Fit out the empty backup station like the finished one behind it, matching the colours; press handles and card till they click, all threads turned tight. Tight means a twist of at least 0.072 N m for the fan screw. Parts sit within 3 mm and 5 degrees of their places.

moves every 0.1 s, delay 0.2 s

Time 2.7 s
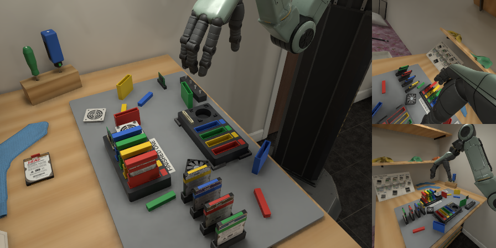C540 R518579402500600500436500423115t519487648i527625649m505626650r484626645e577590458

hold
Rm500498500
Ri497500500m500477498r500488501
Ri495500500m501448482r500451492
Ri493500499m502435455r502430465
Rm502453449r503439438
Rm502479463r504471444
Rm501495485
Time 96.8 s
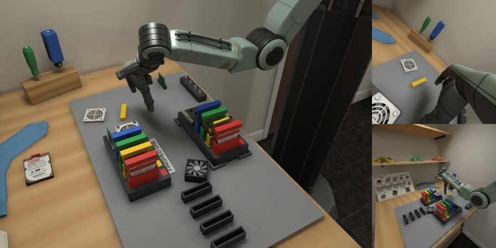C540 R464636443507600504450500587066t519498649i520614650m508553590r487548580e557599451

R478515511499518503500
R479514510499516504500
R482515509500514503500
R487515507500511502500
R493509504500506502500
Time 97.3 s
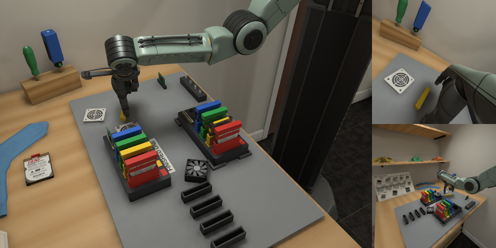C540 R450644449502600500485500599066t519498649i520614650m508553590r487548580e540586449

R498503501
hold
hold
hold
R501504500t500502500i500499500
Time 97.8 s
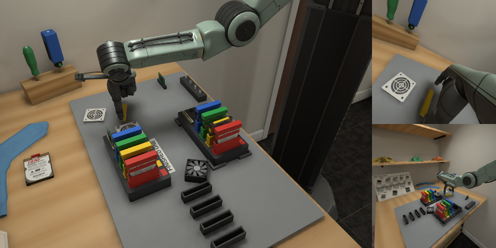C540 R448647451500600500492500600066t519498649i520614650m508553590r487548580e535579449

R502507499t500505500i500495500
R502509499t500505500
R501510500t500505500i500495500
R500510500t500505500i500495500
R500508500t500505500i500495500
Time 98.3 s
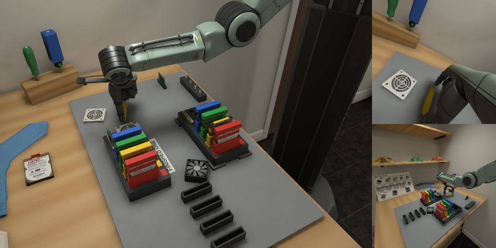C540 R448651450500600500492500600059t519503649i520609650m508553590r487548580e535580448

R500504500t500505500i500495500
Rt500505500i500495500
Rt500504500i500495500
R500500500t500502500i500497500
Rt500509500i500491500m500500498r500500498
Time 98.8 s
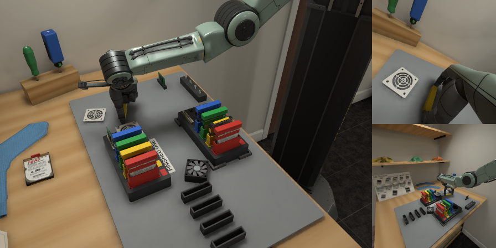C540 R448654450500600500492500600049t519509649i520603650m508553590r487548580e534579448

Rt501516499i501484499m500499496r500500496
R500499500t501519499i502482499
R501494499500499500500t501520499i502481499m500500496r500500496
R503490498500498500500i502480499m500500496r500500497
R508487495500494499500m500500496r500500497
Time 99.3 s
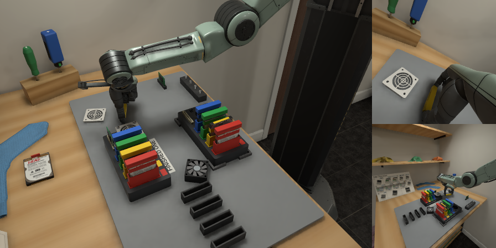C540 R448653450500600500492500600047t520511649i520601650m508552585r487549575e535579448

R513485493500490498500m500500496r500501497
R515483492500489498500
R516483491500489498500m500500496r500501497
R519483488500486498500
R524483486500482497500m500501497r500501497
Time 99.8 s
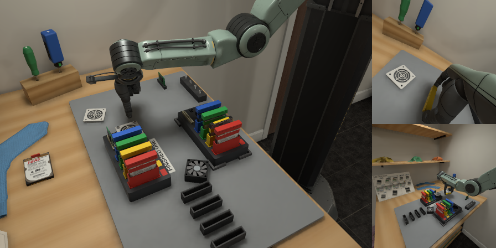C540 R454645447502600500477500597047t519511649i520601650m508552580r487550571e543588449

R527482485501480497500
R530481482501477497500
R534480479502474496500m500501499r500501499
R538480477502472496500
R541480475502470496500
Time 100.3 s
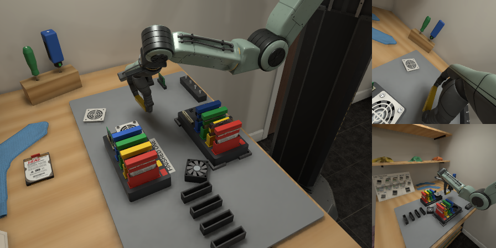C540 R468635439506600503443501582047t519511649i520601650m508553577r487551568e558600451

R543480474503468496500
R544481473504467496500
R545483473504467496500
R545484472504467497500
R545486473504467498500
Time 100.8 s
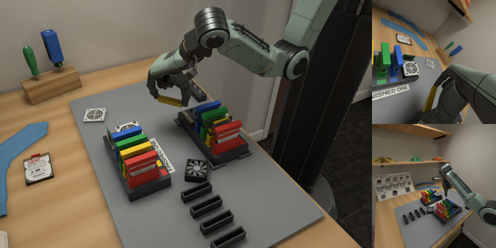C540 R494623424507599515405502531048t519511649i520601650m508554576r487551568e579610453

R545489473504467498500
R544493473505468498500
R542499475505469499500
R537506478503473499500
R525513485502482499500
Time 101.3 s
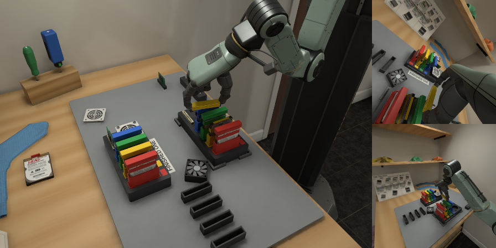C540 R515618411498597525403504476048t519511649i520601650m508554576r487551568e590613456

R512515492501491499500
R504510497500496499500
hold
hold
hold
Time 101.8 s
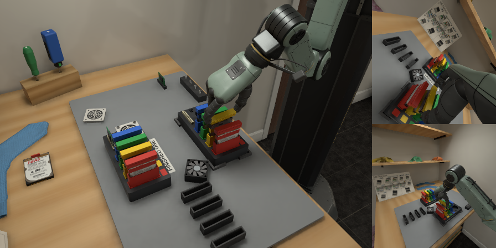C540 R524623406492596527411505454048t519511649i520601650m508554576r487551568e598615462

R502504499501499503500
R503508499502498505500
R502507501501499504500
R501503501
R501501502
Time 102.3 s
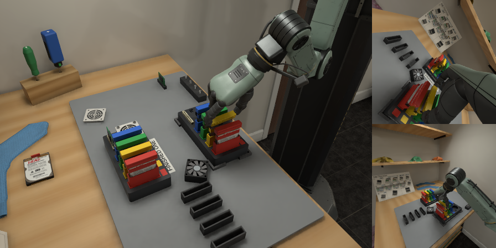C540 R525625406487595528412502452048t519511649i520601650m508554576r487551568e601616465

R501501504499500500500
R500501506493500498500
R499501506487499496500
R498502506483499495500
R498503505484500495500
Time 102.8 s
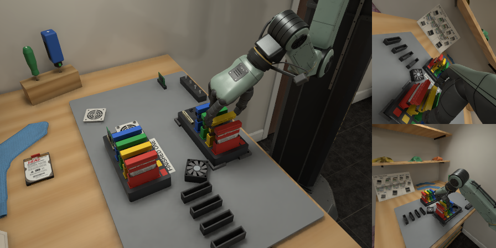C540 R525625407488597521412500452048t519511649i520601650m508554576r487551568e603616467

R499504502490501496500
R499505499
hold
hold
Rt503520498i501481498
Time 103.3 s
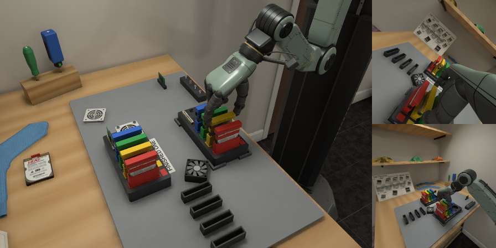C540 R525626408494600502412496453048t519511649i520601650m508554576r487551568e606617473

hold
R499504499501500500500
R500501498504500501500
R500497497507500502500
R500493495513500504500
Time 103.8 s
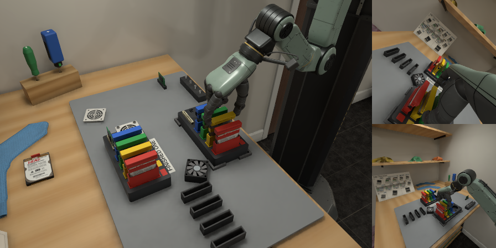C540 R525626408494600503412496453048t519510648i519600650m508554576r487551568e606617472

R501489493517500506500
R502491493514500505500
R502495495509500503500
hold
R500499500501500500500t500520499
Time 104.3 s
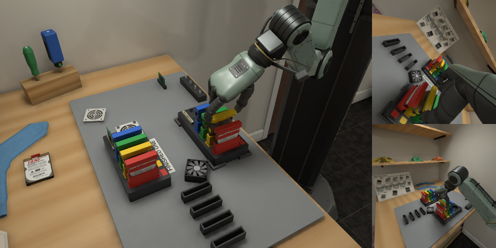C540 R525622406487596526412501452048t521510648i519600650m508554576r487551568e601616465

hold
hold
R499506500500499499500
R498511501500499498500
R498509501
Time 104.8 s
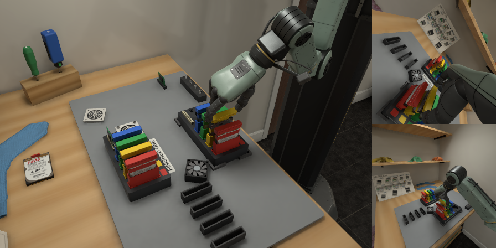C540 R525622406486595528412501452048t520510649i519600650m508554576r487551568e600616463

R500505501
R501502502
R501500504499499500500
R500500505493499498500
R499502506486500496500
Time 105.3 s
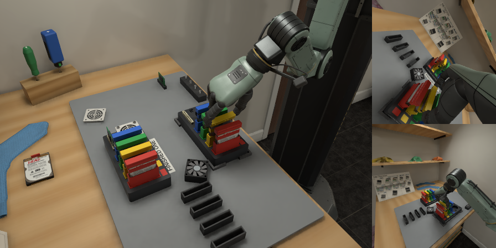C540 R525625407488595528413503451048t520510649i519600650m508554576r487551568e601616465

R498502506483501495500
R498503505484500495500
R499503502490500497500
R500503499
hold
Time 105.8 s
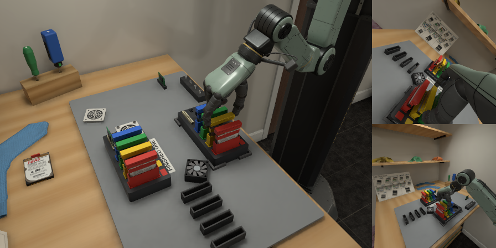C540 R524627408495600503413497451048t520510649i519601650m508554576r487551568e606617472

Rt499520499i502481499
hold
hold
R500501500t501510500i501490500
Rt501500500i500499500
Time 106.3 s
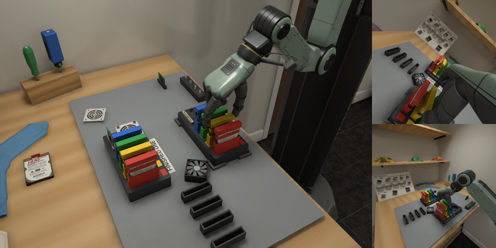C540 R524627408495600502413497451048t518511649i519601650m508554576r487551568e606617473

Rt501499500i500500499
Rt501499500i500501500
R500501500t500499500
Rt500499500i500501501
Rt500495500i500504500m500500501r500500501
